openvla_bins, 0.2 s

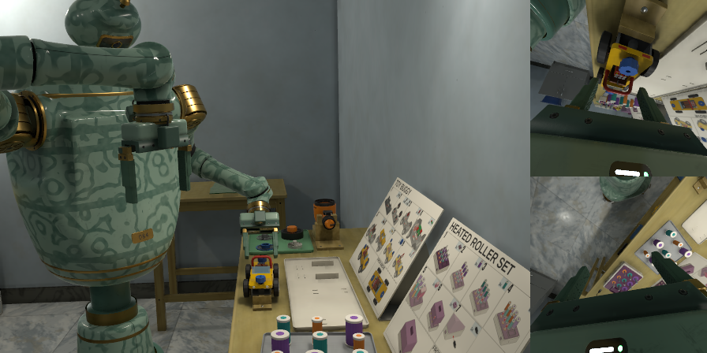R -186 23 960, 3 98 18, 63 -16 76, 110. L -11 215 1513, 6 82 -56, 100 -2 7, 69. Base. Camera 569, -4 -98 -17

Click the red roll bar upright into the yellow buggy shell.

128 128 128 128 128 128 255 126 104 146 128 128 128 159 128 128 128
